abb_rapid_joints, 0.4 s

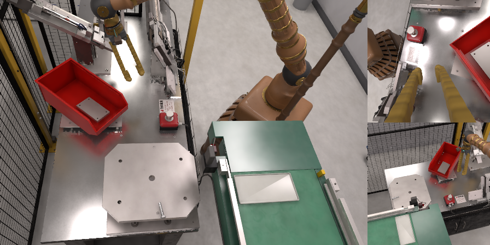R joints -48 35 80 9 84 70, 561 670 190, -33 -14 -93, 37 89 -26, 38. Camera -67 1309 1120, 26 -52 -81, -77 -62 14
MoveAbsJ [-47.8,35.5,79.8,8.9,84.0,69.6], vmax, fine, tool0;
g_MoveTo 37.8;

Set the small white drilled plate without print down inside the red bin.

MoveAbsJ [-47.2,32.6,89.7,3.1,82.6,83.9], vmax, fine, tool0;
